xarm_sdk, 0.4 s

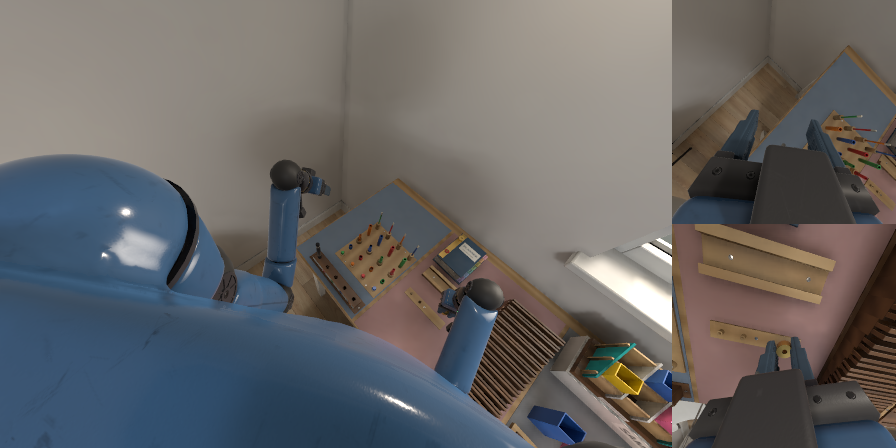R 368 -236 824, 1 -1 -100, -3 -100 1, 21. L 511 301 1006, 56 0 -83, 12 -99 9, 70. Base. Camera 92 29 1595, 47 22 -86, 43 -90 0
right.set_servo_cartesian([368.0, -235.9, 824.1, 179.6, -0.5, -1.5])
right.set_gripper_position(187)
left.set_servo_cartesian([511.1, 300.7, 1005.8, 174.0, -33.7, 10.5])
left.set_gripper_position(633)
base.move(0.0, 0.0, 0.0)

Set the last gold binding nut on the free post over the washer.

right.set_servo_cartesian([414.4, -227.8, 838.7, 179.7, -0.4, 33.7])
right.set_gripper_position(92)
left.set_servo_cartesian([511.1, 300.8, 1005.8, 174.0, -33.7, 10.5])
base.move(0.0, 0.2, 0.0)
